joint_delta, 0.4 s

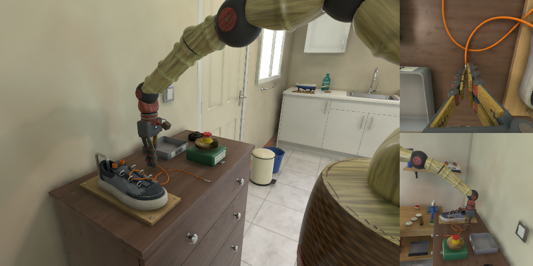R joints 28 45 44 35 0 56 -12, 691 -349 34, -2 1 -100, 27 96 1, 5. Torso joints 418. Base. Camera 354 389 440, 18 -92 -33, -98 -20 1

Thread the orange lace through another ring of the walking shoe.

R491572451451502520443515 B500500500
